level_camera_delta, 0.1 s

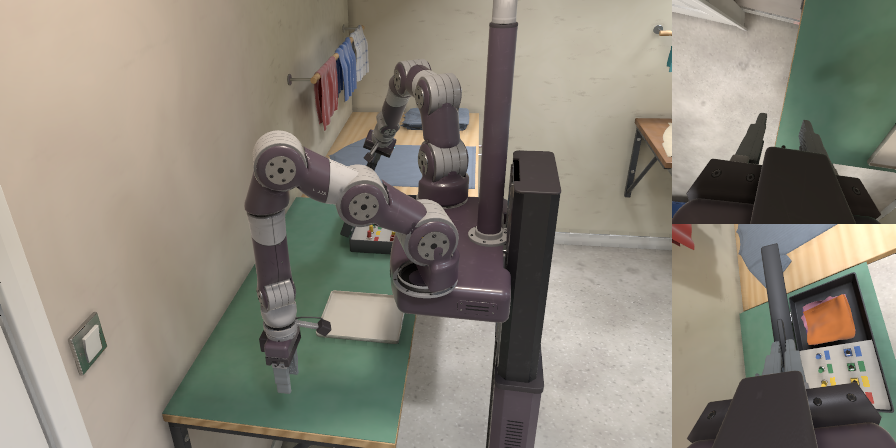R 87 763 1904, -18 76 62, 91 37 -19, 8. L -153 880 969, 1 100 0, 21 0 98, 48. Base. Camera 1040, -3 47 88, 100 6 0

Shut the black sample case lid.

R518507494502500511497 L500500500 B500500500
